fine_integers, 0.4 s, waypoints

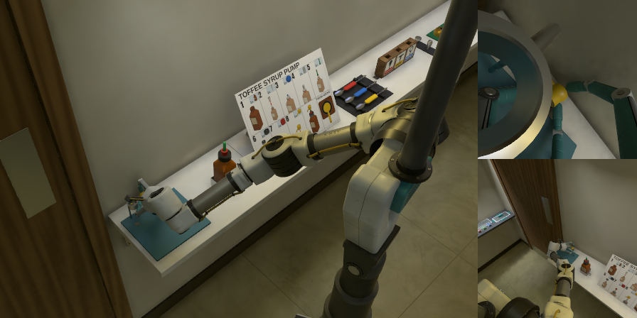R 742 104 13, 67 -28 -69, 4 -91 42, 29, tips 0 -21 200, 18 11 200, -18 11 200. Base. Camera -192 815 1410, 41 -55 -73, -79 -61 1
74195,10362,1318,25647,2707,9753,2899,0,-2085,19977,1805,1052,19984,-1799,1073,19967,0,0,0

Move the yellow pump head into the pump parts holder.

74188,10373,1350,25644,2708,9756,995,0,-1199,19745,846,466,19634,-825,448,19633,-2,-11,0
